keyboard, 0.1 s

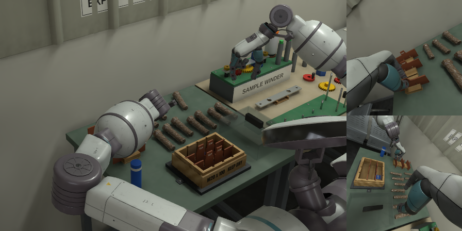R 290 874 1620, -1 100 0, -99 0 -15, 34, tips 22 21 153, 22 95 155, 8 55 93. L -123 1041 1429, -7 100 6, 75 9 -66, 0, tips 21 -45 154, 25 -67 156, 9 -54 93. Base. Camera 1126, 2 55 84, 100 -3 0

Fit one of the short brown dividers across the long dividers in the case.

R> x1 L> thumb 0 -1 -1 index 0 2 -1
